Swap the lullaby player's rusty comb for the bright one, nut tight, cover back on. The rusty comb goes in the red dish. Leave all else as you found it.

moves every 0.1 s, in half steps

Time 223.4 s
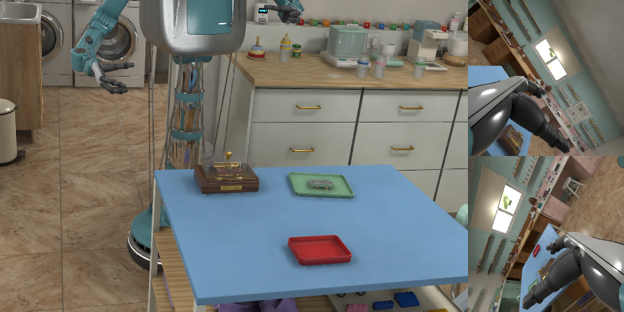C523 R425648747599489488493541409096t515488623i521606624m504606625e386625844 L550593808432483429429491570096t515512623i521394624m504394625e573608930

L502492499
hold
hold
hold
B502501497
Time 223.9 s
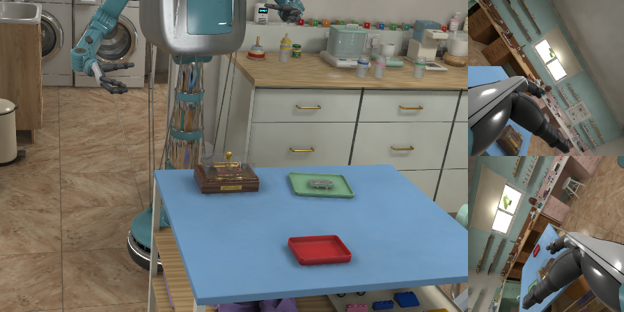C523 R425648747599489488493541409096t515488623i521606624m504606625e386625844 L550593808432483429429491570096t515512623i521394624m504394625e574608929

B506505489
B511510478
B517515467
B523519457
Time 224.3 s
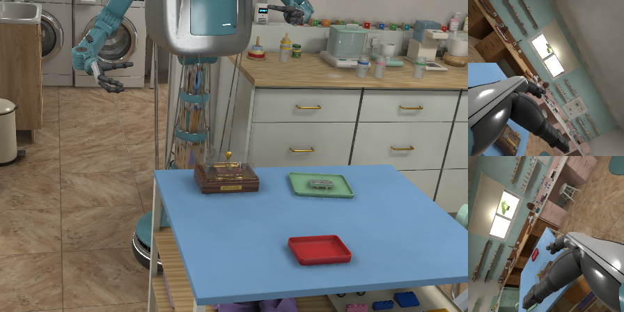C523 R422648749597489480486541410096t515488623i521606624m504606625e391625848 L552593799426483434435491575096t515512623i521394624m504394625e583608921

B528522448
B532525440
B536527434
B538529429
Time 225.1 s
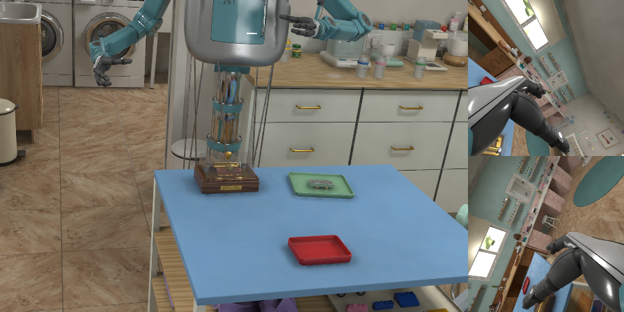C523 R415648760580489441450541424096t515488623i521606624m504606625e426625863 L554593752406483471473491596096t515512623i521394624m504394625e632608852

B538529429
B536527434
B532525440
B528522447
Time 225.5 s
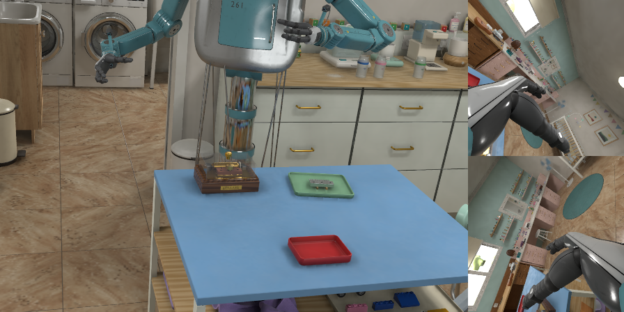C523 R413648766567489426435541436096t515488623i521606624m504606625e445625865 L547593730402483491492491599096t515512623i521394624m504394625e644608811

B523519456
B518515465
B512510476
B507505487
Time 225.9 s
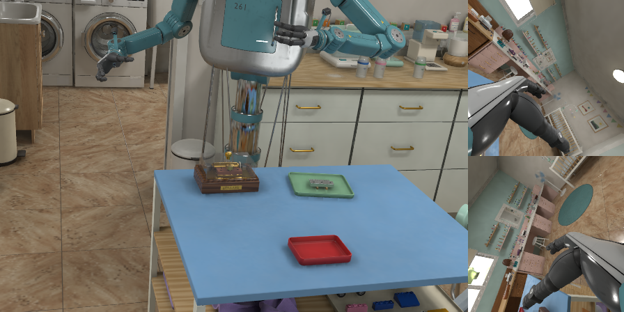C523 R412648770559489420429541442096t515488623i521606624m504606625e456625865 L543593721401483500502491600096t515512623i521394624m504394625e647608789

hold
hold
hold
hold
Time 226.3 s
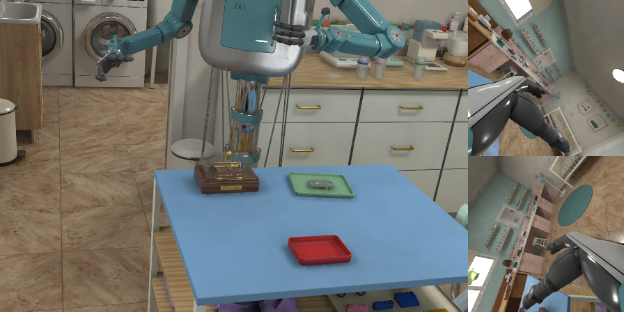C523 R412648770559489420429541442096t515488623i521606624m504606625e456625865 L542593721401483500502491600096t515512623i521394624m504394625e647608787

hold
hold
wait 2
R500504500 L500504500
R500510500e504512496 L500510500e498512501
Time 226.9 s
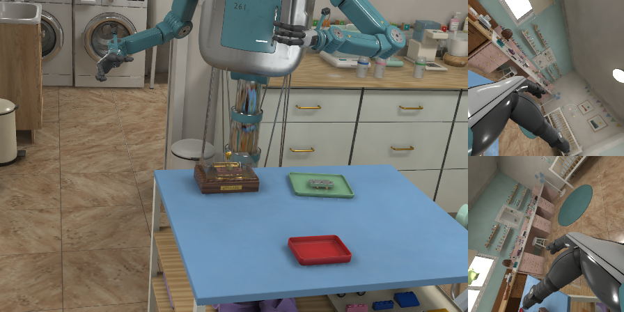C523 R412648770559489420429541442096t515488623i521606624m504606625e456625865 L542593721401483500502491600096t515512623i521394624m504394625e647608787

R500516500e506522495 L500516500e498520501
R500522500e506528495 L500522500e498528501
R500528500e506534495 L500528500e496534502
R500536500e506540495 L500536500e496540502
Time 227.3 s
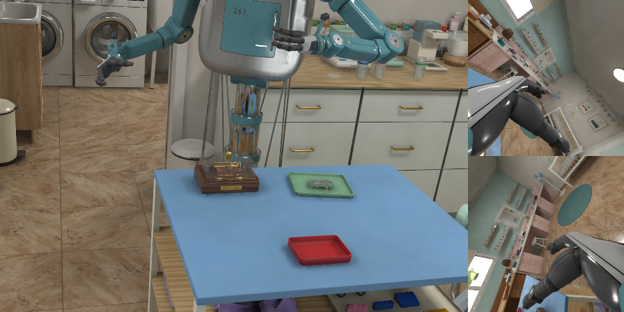C523 R412653770559489420429541442096t515488623i521606624m504606625e457631863 L542598721401483500502491600096t515512623i521394624m504394625e646614788

R500542500e505544493 L500542500e497544504
R500548500e504546491 L500548500e496546504
R500552500e504546491 L499552498e496548504
R500548500e503544492 L499550498e497546504
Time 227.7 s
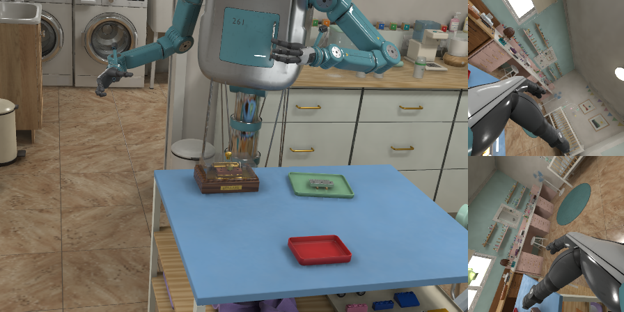C523 R412664770559489420429541442096t515488623i521606624m504606625e459640862 L542608721401483500502491600096t515512623i521394624m504394625e646624789

R500542500e504542494 L500542500e499542503
R500540500e503542496 L500538500e499540503
R500540500e503542496 L500540500e498542501
R499542498e503542496 L500542500e498542501
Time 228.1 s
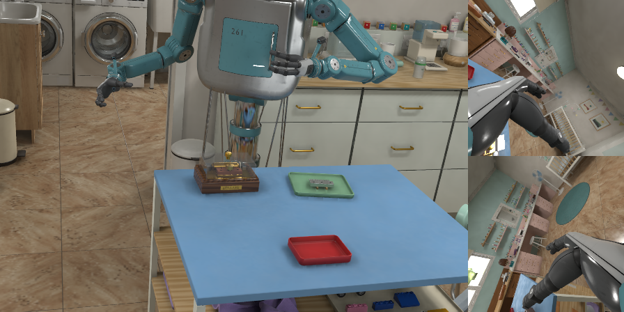C523 R412673770559489420429541442096t515488623i521606624m504606625e459649860 L542617721401483500502491600096t515512623i521394624m504394625e645633789

R499544498e503542496 L500544500e499542503
R500540500e503542496 L500540500e500542500
R501542502e504542496 L500542500e500542500
R500542500e503542496 L500542500e500542500
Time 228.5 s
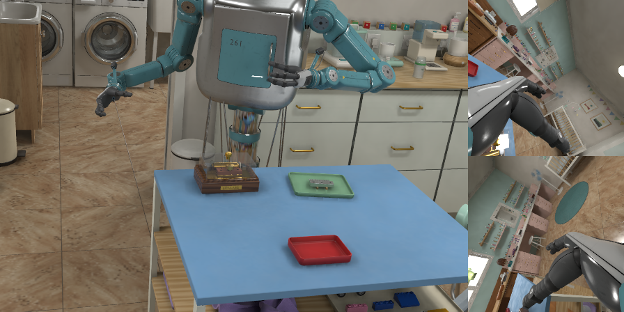C523 R412682770559489420429541442096t515488623i521606624m504606625e460658859 L542626721401483500502491600096t515512623i521394624m504394625e645642789

R500544500e503542496 L500544500e498544501
R500544500e504544494 L500546500e499544503
R502544499e504542494 L500544500e498544501
R502542499502500499500e503540496 L499540498e498542501
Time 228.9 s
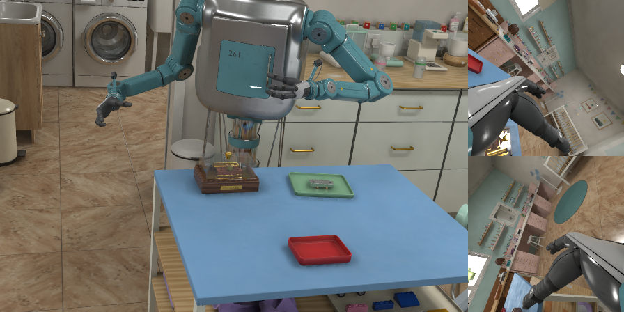C523 R412691770559489420429541442096t515488623i521606624m504606625e460667858 L542636721401483500502491600096t515512623i521394624m504394625e645651790

R500540500e503540496 L499540498502500499500e500540500
R498542501e504542494 L500544500e499542503
R500542500e502542495 L500544500e497544504
R500542500e502540495 L501542497e496544502
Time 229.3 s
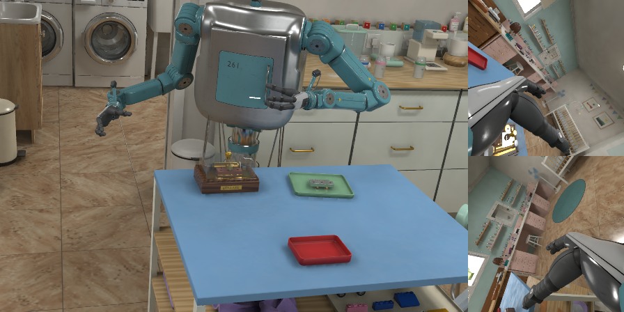C523 R412700770559490420430542443096t515488623i521606624m504606625e461676857 L542645720401483500502490599096t515512623i521394624m504394625e644660790

R500544500e501540493 L500546496e496542502
R500542500e503540492 L500548496e497540499
R500540500e504538494 L499548494503500501500e498540496
R500538500e502538495 L499548494504500500500e499540494
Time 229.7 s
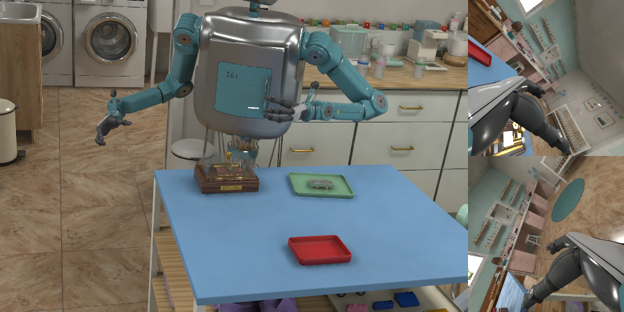C523 R412709770559490420430542443096t515488623i521606624m504606625e462685856 L542655719401483500502489599096t515512623i521394624m504394625e644669790

R500540500e502540495 L497552495e499540494
R500544500e503540492 L496556493504500498500e499542494
R500544500e503540492 L498556492505500497500e497542495
R500542500e503540492 L498554492506500499500e499540494
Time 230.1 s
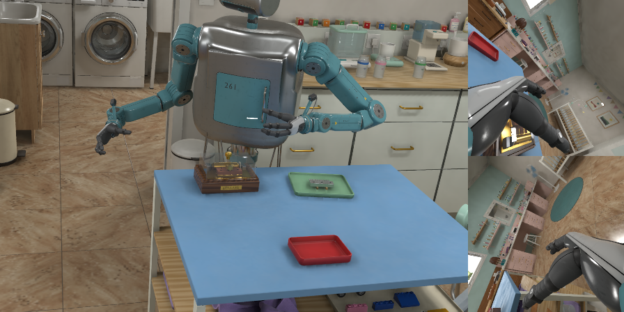C523 R412718770559490420430542443096t515488623i521606624m504606625e462693855 L542667718401484499502486599096t515512623i521394624m504394625e644678789

R500540500e503540492 L498552492e498540492
R500540500e503540492 L498554492504500498500e498540492
R500542500e503540492 L498556492505500497500e498540492
R500542500e503540492 L498558492506500499500e498540492
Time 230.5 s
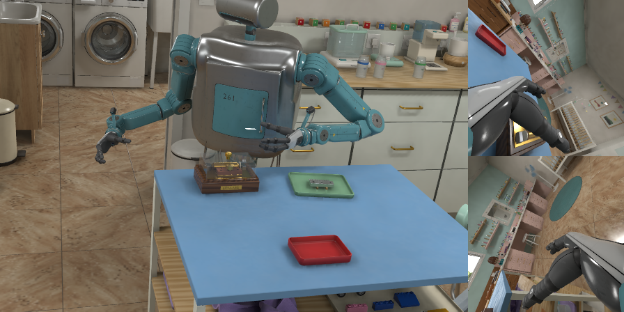C523 R412727770559490420430542443096t515488623i521606624m504606625e463702853 L541678716401485499502482598096t515512623i521394624m504394625e643687787

R500542500e503540492 L497556490504500500500e498542492
R500544500e504540489 L497560490504500500500e498542492
R500544500e504540489 L498558492506500499500e498540492
R500538500e504538491 L498552492505500497500e499538494
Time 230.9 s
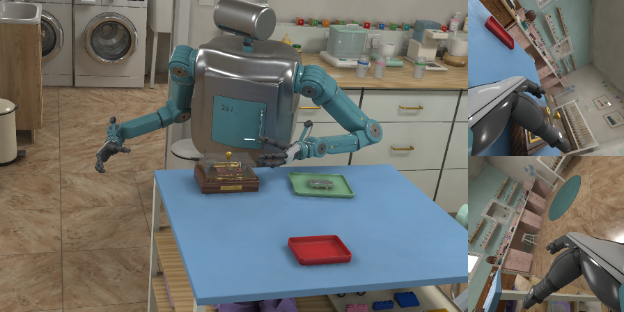C523 R412736770559490420429542443096t515488623i521606624m504606625e464710851 L541691714401485498501478598096t515512623i521394624m504394625e643695786

R500530500e504536494 L499544494504500498500e499536494
R499524498e504530494 L499542494505500497500m497497500e500532496
R499518498498500501500e504522494 L499542494m492496500e500522496
R501510497e502514495 L499538494m489494499e503508496
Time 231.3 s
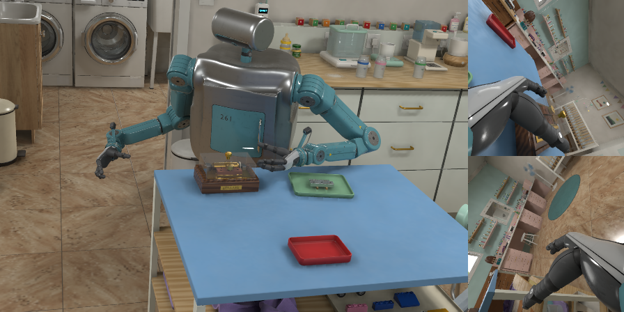C523 R412741770559489420429541442096t515488623i521606624m504606625e464717850 L541695714401484499502482598096t515512623i525396625m515399626e642702785

Li497498499m486492499e503500496
Li498498499m484492498
L499532494517502494500m482491498
Lm480491498
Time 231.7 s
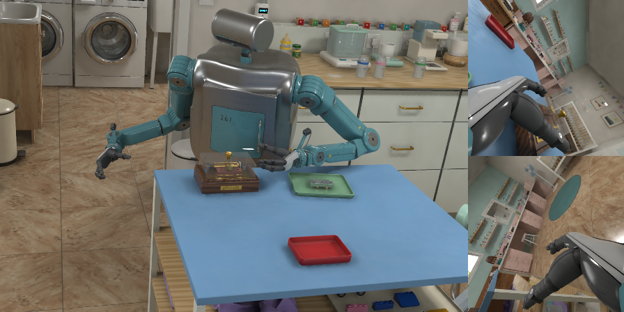C523 R412742770559489420429541442096t515488623i521606624m504606625e465717849 L541695714401484499502483599096t515512623i525396625m515398625e642703785

Lm479491498
Li498499500m477491498
Lm475492498
Li498501500m473493498
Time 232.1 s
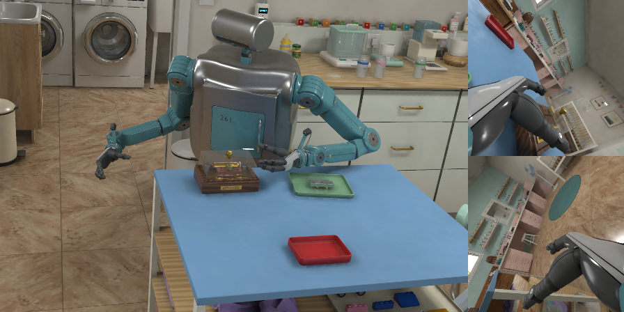C523 R412742770559489420429541442096t515488623i521606624m504606625e465717849 L541695713401484499502484599096t515512623i526392624m515393625e642703785

Lm471495498
L498532496i499501500m470498498
Li498497499m468506500
Lm467514503
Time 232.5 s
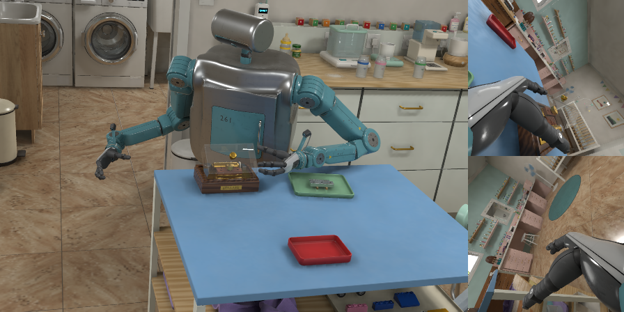C523 R412742770559489420429541442096t515488623i521606624m504606625e465717849 L541697712401485498501482598096t515512623i524397625m513373619e642703784

Li498497499m471518504
Lm497516503
Lm502517504
Li499500500m504518504
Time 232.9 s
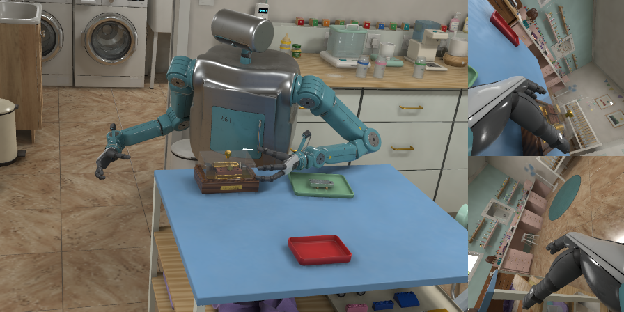C523 R412742770559489420429541442096t515488623i521606624m504606625e465717849 L541699713401486499502478598096t515512623i522394624m492392624e643702784

Lm504511502
L500504500504500500500m504506501
Lm504505501e493508508
Lm503504501
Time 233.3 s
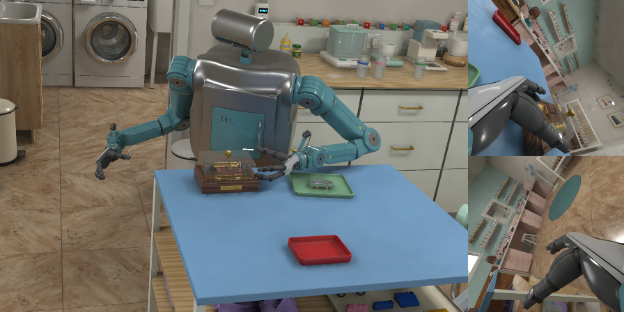C523 R412742770559489420429541442096t515488623i521606624m504606625e465717849 L541699713401487498501476597096t515512623i521394624m496397625e642703785

Lm503503501e490510512
Lm503503500e486512516
Lm504502500e484514517
Lm504501500e483516515
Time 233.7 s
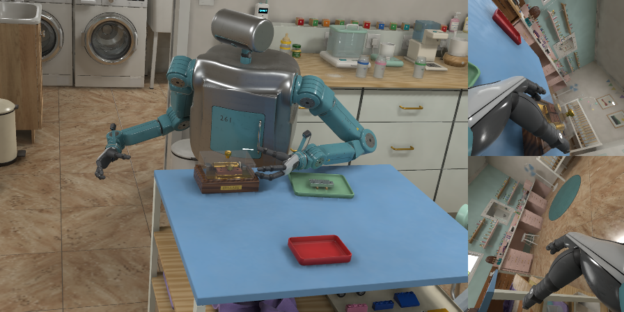C523 R412742770559489420429541442096t515488623i521606624m504606625e465717849 L541699713401487498501476597096t515512623i521394624m500397625e639705788

Lm504500500e479520520
Lm505499500e470524526
L498500501m502497500e460528531
Lm500497500e450534534
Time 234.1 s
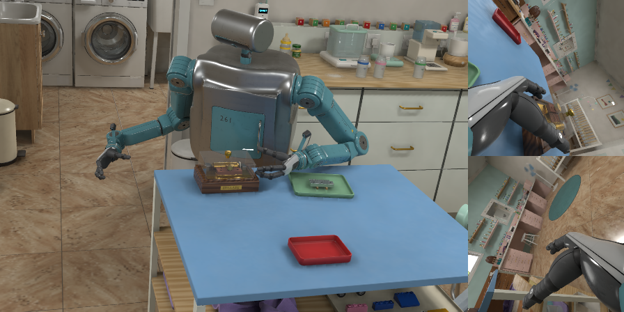C523 R412742770559489420429541442096t515488623i521606624m504606625e465717849 L541699713401487498501476597096t515512623i521394624m506396626e633710794

L500500500m499497500e438538538
Le444532530
L500496500498500501500
L500494500497500504500
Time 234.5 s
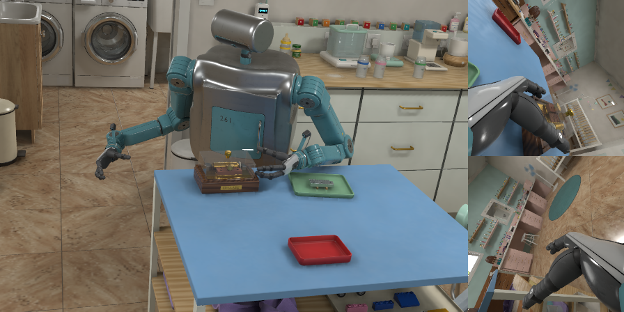C523 R412742770559489420429541442096t515488623i521606624m504606625e465717849 L541699713401487498501476597096t515512623i521394624m505394626e623716799

L502492499497500504500e500498500
L503494501497500504500e500498500
L503492501497500504500
L502492499496500504500
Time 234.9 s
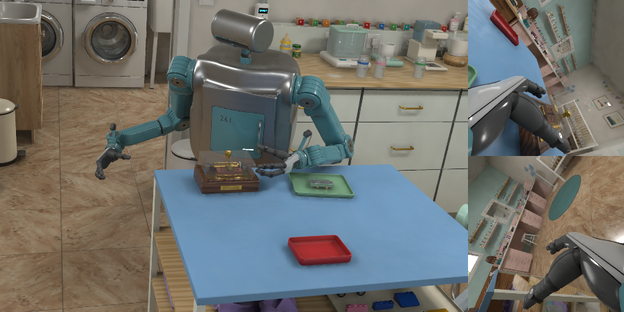C523 R412742770559489420429541442096t515488623i521606624m504606625e465717849 L541697713401484498502478598096t515512623i521394624m505394626e624716799

L504488498494500505500
L506484495495500507500
L511478490495500507500
L516472483495500507500
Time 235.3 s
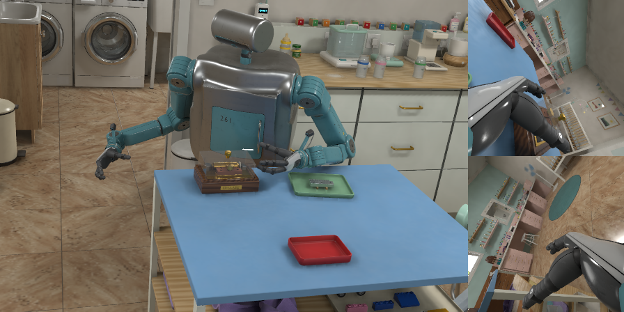C523 R412742770559489420429541442096t515488623i521606624m504606625e465717849 L542693712402479499503482598096t515512623i521394624m505394626e625716798

L522466473495500507500
L523464470491502500500
L501504497503500501500
hold
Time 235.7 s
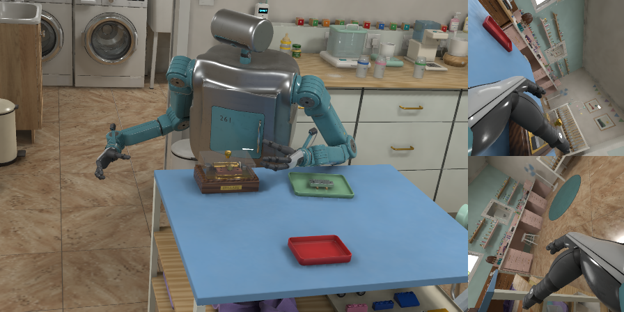C523 R412742770559489420429541442096t515488623i521606624m504606625e465717849 L544690710403477500504484599096t515512623i521394624m505394626e626716796

hold
hold
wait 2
R502490499e502496499 L502494499500500500500e504492498
R502478499e504486498 L502480499e509478496
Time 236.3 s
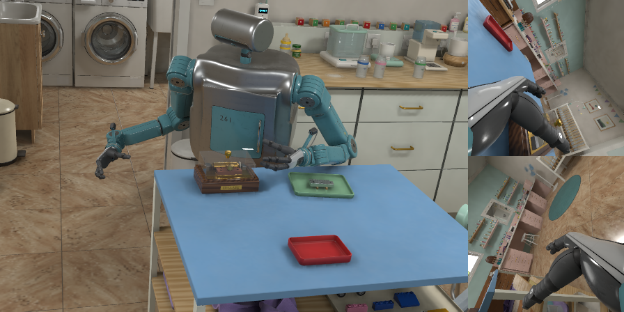C523 R412741770559489420429541442096t515488623i521606624m504606625e465717849 L544689710403477500504483599096t515512623i521394624m505394626e626715796

R502462499498500501500e503474501 L503462501498500501500e513462494
R500452500e502466504 L499450503e513456491
R500444500e502462508 L500442500e516454487
R500450500e501462506 L500450500e511458490
